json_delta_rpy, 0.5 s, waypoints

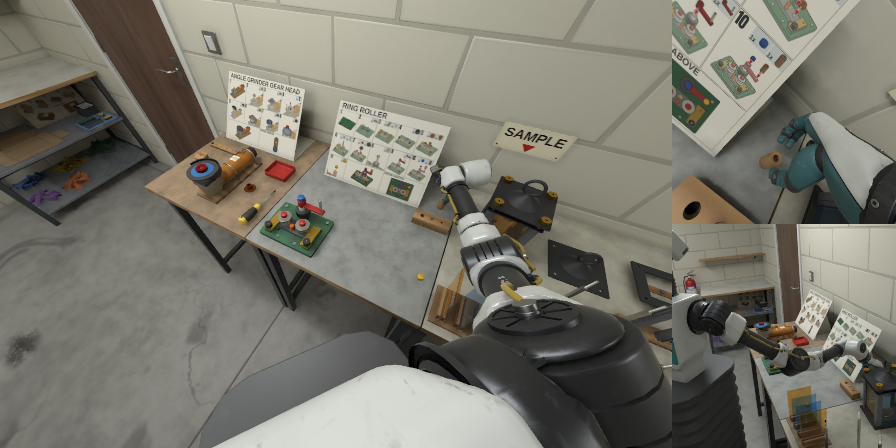R 488 -646 62, 0 0 -100, 76 -65 0, 40, tips 15 19 125, 24 74 125, 6 74 125, -10 40 66, -21 39 59. Base. Head -22 52. Camera 61 -35 701, 57 -23 -79, -38 -93 0

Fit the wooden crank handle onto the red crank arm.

{"arm": {"position": {"x": -1.0, "y": 1.3, "z": -14.2}, "grip": 0.31, "thumb": {"thumb_x": 0.0, "thumb_y": 6.0, "thumb_z": 0.0}, "index": {"index_x": -1.0, "index_y": -4.0, "index_z": 0.0}, "middle": {"middle_x": 0.0, "middle_y": -5.0, "middle_z": 0.0}, "ring": {"ring_x": -0.1, "ring_y": 0.2, "ring_z": -0.3}, "little": {"little_x": 0.3, "little_y": 0.0, "little_z": 0.0}}, "base": {"forward": -0.1, "left": -0.3, "turn_left": 0.0}}
